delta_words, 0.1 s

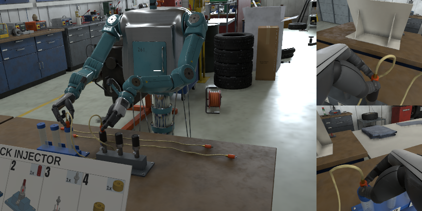R -395 472 1166, 34 69 -63, -88 -1 -48, 2, tips 16 34 124, 17 56 126, 6 45 62. L -235 472 1103, -68 68 -27, -32 6 95, 2, tips 17 -34 124, 16 -56 126, 6 -46 62. Base. Camera 630, -2 34 94, 100 5 0

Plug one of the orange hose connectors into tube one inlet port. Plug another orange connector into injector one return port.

R left 1 down 7 away 1 tipaway 1 close 2t502530487i505470484 L down 7 near 1 tipaway 0 close 2t501472488i506529485m500500500 B500500500
